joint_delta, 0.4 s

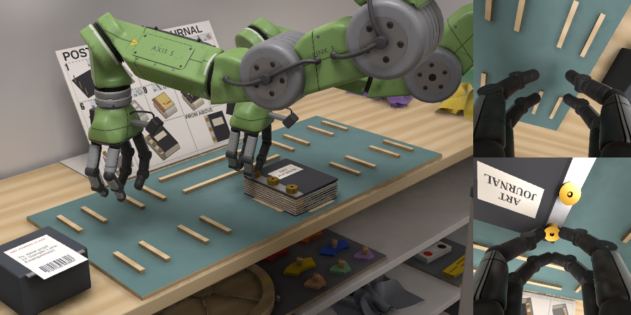R joints -34 3 24 76 138 119 61, 461 52 66, 11 5 -99, -38 93 0, 14, tips 18 -15 146, 18 15 146, -18 4 143, -18 -6 143. L joints 18 -16 71 43 42 -121 -48, 481 330 110, 0 0 -100, -32 95 0, 32, tips 18 24 147, 18 -24 146, -18 -24 147, -18 24 146. Torso joints 776. Base. Camera -496 939 626, 69 -62 -38, -67 -74 -2

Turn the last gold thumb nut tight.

R493512479505463515754486t500523488i500464479m500476485r500524485 L500501500499500500500500t500499500i500499501m500500500r500499500 B500500500
